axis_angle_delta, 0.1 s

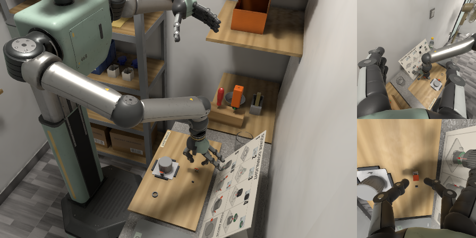R 581 -5 89, 6 1 -100, 99 9 6, 31, tips 0 -25 145, 23 102 129, 0 24 147, -23 102 129. L 493 131 601, 69 -60 -41, -70 -69 -16, 126, tips 0 76 145, 23 -74 147, 0 -74 147, -23 -74 147. Camera 799 -782 1085, -27 68 -69, 92 39 2

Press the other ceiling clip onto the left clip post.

right position: 0.0 0.1 -2.0; gripper: 3.1; thumb: 0.0 0.0 0.0; index: 0.0 0.0 0.0; middle: 0.0 0.0 0.0; ring: 0.0 0.0 0.0
left position: 0.0 0.0 0.0
